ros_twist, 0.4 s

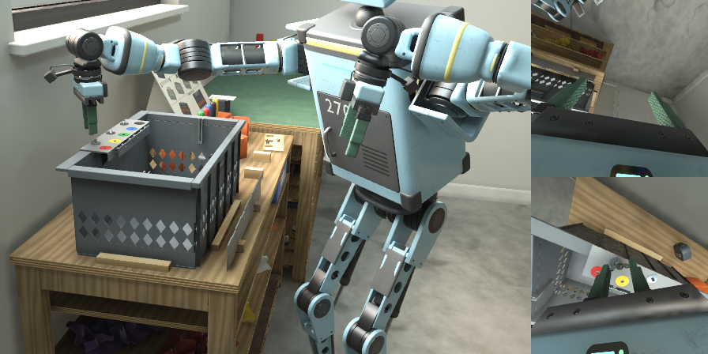R 652 -384 283, -3 -3 -100, -10 -99 3, 33. L 367 249 383, 16 -13 -98, 62 78 0, 110. Base. Camera 1143 991 703, -57 -74 -36, -80 60 5

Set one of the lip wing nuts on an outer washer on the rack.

right_twist: {linear: {x: -0.009, y: 0.014, z: -0.008}, angular: {x: 0.06, y: -0.03, z: 0.00}}
right_gripper: {position: 0.020}
left_twist: {linear: {x: 0.000, y: 0.000, z: 0.000}, angular: {x: 0.00, y: 0.00, z: 0.00}}
left_gripper: {position: 0.110}
cmd_vel: {linear: {x: 0.000, y: 0.000}, angular: {z: 0.000}}
